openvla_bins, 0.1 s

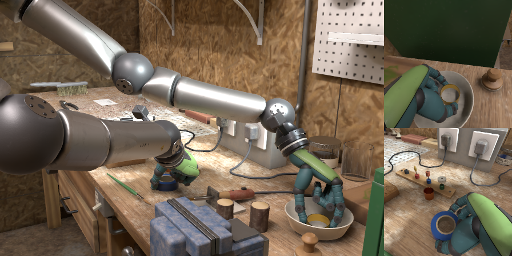R -60 127 964, -37 70 62, 74 -18 65, 37, tips 15 10 124, 15 80 126, 6 45 63, -11 43 56, -22 42 51. L 235 175 765, -17 98 -11, -92 -12 38, 20, tips 16 -27 124, 14 -80 125, 6 -45 63, -10 -43 56, -22 -41 51. Camera 1162, 1 -96 -27

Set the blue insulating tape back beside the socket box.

128 128 128 128 128 128 59 128 124 128 128 132 128 128 128 128 128 128 128 128 128 128 128 129 128 128 128 128 14 128 131 129 128 125 128 128 128 128 128 128 128 128 128 128
